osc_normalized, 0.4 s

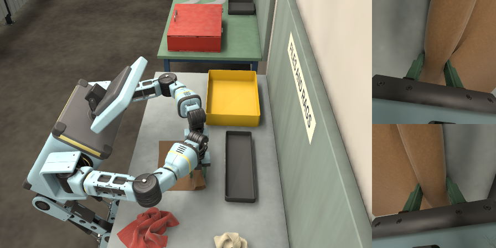R 572 -71 18, 1 -1 -100, 99 13 1, 48. L 556 88 16, -1 0 -100, -99 -13 1, 42. Base. Camera 650 -1172 1276, -8 75 -65, 100 9 -3

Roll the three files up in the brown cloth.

[0.000, 0.000, 0.000, 0.000, 0.001, -0.007, 0.19, -0.003, 0.001, 0.001, 0.000, 0.002, -0.005, 0.32, 0.000, 0.000, 0.000]
